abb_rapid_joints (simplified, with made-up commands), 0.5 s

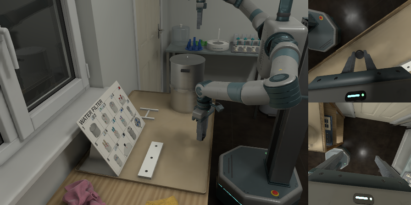R joints 130 65 -108 98 -71 106 -147, 526 -469 405, 0 0 -100, 0 -100 0, 128. L joints 90 84 -111 125 -103 72 18, 404 468 60, 1 0 -100, 42 91 0, 32. Torso joints 704. Base. Camera 363 1464 790, 24 -84 -48, -97 -25 -3
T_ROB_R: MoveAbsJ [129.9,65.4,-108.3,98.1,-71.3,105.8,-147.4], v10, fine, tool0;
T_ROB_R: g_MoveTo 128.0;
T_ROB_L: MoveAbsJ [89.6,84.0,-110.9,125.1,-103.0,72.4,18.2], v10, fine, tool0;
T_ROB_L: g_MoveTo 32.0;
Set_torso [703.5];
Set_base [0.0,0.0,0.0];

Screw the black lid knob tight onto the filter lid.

T_ROB_R: MoveAbsJ [129.8,65.5,-108.4,98.1,-71.4,105.6,-147.4], v10, fine, tool0;
T_ROB_L: MoveAbsJ [100.0,82.1,-100.2,129.6,-89.3,88.9,28.8], v300, fine, tool0;
T_ROB_L: g_MoveTo 19.7;
Set_torso [705.0];
Set_base [0.0,0.2,0.0];
